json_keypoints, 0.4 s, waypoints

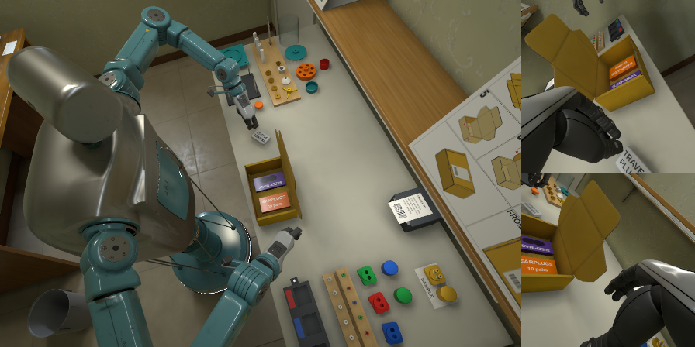R 419 -259 202, 11 9 -99, 76 63 14, 72, tips 15 3 124, 21 90 126, 4 90 125. L 401 252 127, -1 0 -100, -40 92 0, 2, tips 15 -39 125, 21 -55 126, 4 -56 126. Base. Camera 419 -429 993, -2 47 -88, 97 -20 -13
{"right": {"points": [406.0, -269.1, 321.1, 384.1, -287.9, 195.8, 454.1, -229.4, 208.6], "thumb": [15.2, 3.1, 124.5], "index": [21.0, 90.2, 125.6], "middle": [3.9, 90.3, 125.2]}, "left": {"points": [402.0, 251.4, 247.2, 397.0, 261.6, 127.2, 405.6, 241.8, 127.1], "thumb": [15.1, -39.0, 124.7], "index": [21.4, -54.9, 125.7], "middle": [4.0, -56.3, 125.6]}, "base": [0.0, 0.0, 0.000]}

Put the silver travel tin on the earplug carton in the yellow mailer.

{"right": {"points": [406.2, -269.2, 321.0, 384.1, -288.0, 195.8, 454.2, -229.4, 208.6], "thumb": [15.3, 3.2, 124.5], "index": [21.0, 89.5, 125.6], "middle": [4.0, 90.4, 125.2]}, "left": {"points": [409.2, 254.3, 238.1, 404.7, 288.9, 118.2, 412.6, 220.6, 117.9], "thumb": [15.1, -12.6, 124.8], "index": [21.4, -80.6, 125.7], "middle": [3.9, -80.0, 125.5]}}
